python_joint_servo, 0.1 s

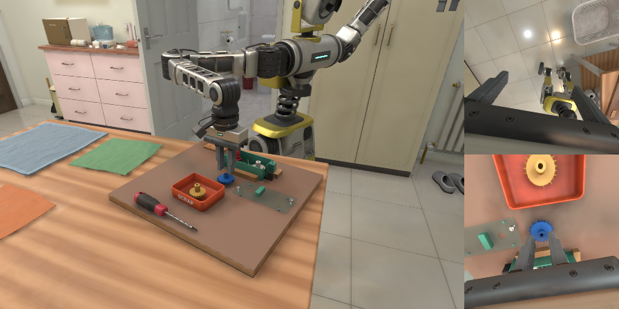R joints 88 120 -91 117 -91 87 -109, 204 -528 998, 0 0 -100, -96 -27 0, 23. L joints -20 147 49 71 139 -114 28, 386 265 1375, 0 0 -100, 0 -100 0, 110. Torso joints 464. Base. Camera 733 -957 1400, -67 57 -47, 65 76 0
right.servo_j([1.543, 2.096, -1.595, 2.034, -1.582, 1.522, -1.911])
right.gripper.move(0.023)
left.servo_j([-0.358, 2.560, 0.862, 1.244, 2.425, -1.988, 0.483])
left.gripper.move(0.110)
torso.move(0.464)
base.move(0.000, 0.000, 0.000)

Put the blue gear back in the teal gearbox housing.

right.servo_j([1.537, 2.092, -1.612, 2.030, -1.591, 1.500, -1.911])
